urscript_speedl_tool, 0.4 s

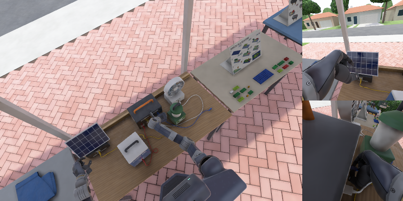R -92 1394 611, -21 92 34, 87 1 50, 2, tips 16 34 106, 19 56 107, 7 45 62, -10 43 56, -22 42 51. L -552 1056 180, 7 80 59, 86 25 -44, 16, tips 16 -25 125, 15 -69 125, 6 -43 74, -10 -40 66, -21 -39 59. Base. Camera 1426, -11 87 49, 99 13 0

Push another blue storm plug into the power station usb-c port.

speedl(in_tool([0.005, -0.003, -0.007, 0.00, 0.00, 0.00]), a=5) # right
rq_move(255) # right
set_thumb([0.003, 0.002, -0.001]) # right
set_index([0.000, 0.000, 0.000]) # right
set_middle([0.000, 0.000, 0.000]) # right
set_ring([0.000, 0.000, 0.000]) # right
set_little([0.000, 0.000, 0.000]) # right
speedl(in_tool([0.000, 0.000, 0.000, 0.00, 0.00, 0.00]), a=5) # left
rq_move(212) # left
set_thumb([0.000, 0.000, 0.000]) # left
set_index([0.000, 0.000, 0.000]) # left
set_middle([0.000, 0.000, 0.000]) # left
set_ring([0.000, 0.000, 0.000]) # left
set_little([0.000, 0.000, 0.000]) # left
set_base([0.000, 0.000, 0.000])
